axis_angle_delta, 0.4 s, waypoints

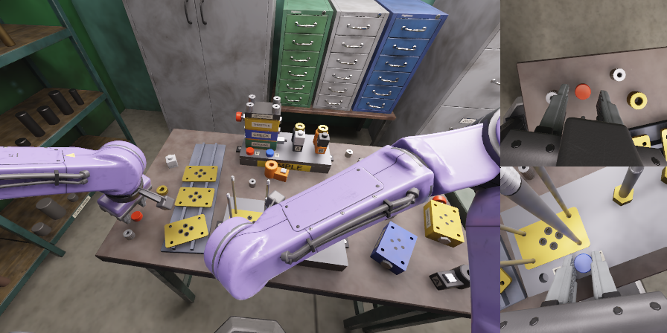R 311 0 62, 44 -11 -89, -26 -97 0, 24. L 374 323 52, 12 34 -93, 94 -34 0, 42. Base. Camera 129 6 516, 67 5 -74, 8 -100 0

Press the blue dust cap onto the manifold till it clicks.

right position: 0.0 0.0 0.1; gripper: 3.4
left position: 0.0 0.0 0.0
base: 0.0 0.0 0.0
